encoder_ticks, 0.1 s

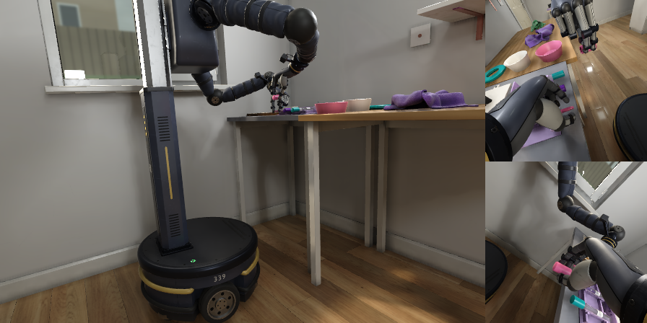R joints 47 54 -65 111 114 -55 -66, 389 -93 870, -6 33 -94, -18 93 33, 14, tips 15 30 124, 25 58 126, 7 60 125, -10 43 56, -22 42 51. L joints 29 14 -27 89 68 -89 -35, 462 29 810, -31 -17 -93, -25 96 -9, 12, tips 15 -27 124, 16 -65 125, 6 -43 74, -10 -40 66, -22 -40 59. Torso joints 672. Base. Camera -304 -1181 807, 41 89 -17, 90 -43 -6
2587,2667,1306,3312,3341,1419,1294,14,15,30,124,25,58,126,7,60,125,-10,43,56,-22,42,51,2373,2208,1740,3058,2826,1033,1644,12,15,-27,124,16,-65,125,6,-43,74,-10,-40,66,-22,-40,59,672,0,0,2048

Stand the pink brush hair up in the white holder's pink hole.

2587,2667,1306,3312,3341,1419,1294,0,18,43,121,23,51,123,6,55,123,-11,44,55,-21,41,51,2373,2208,1740,3058,2826,1033,1644,12,15,-28,124,16,-64,125,6,-44,74,-10,-40,67,-22,-40,59,672,0,0,2048
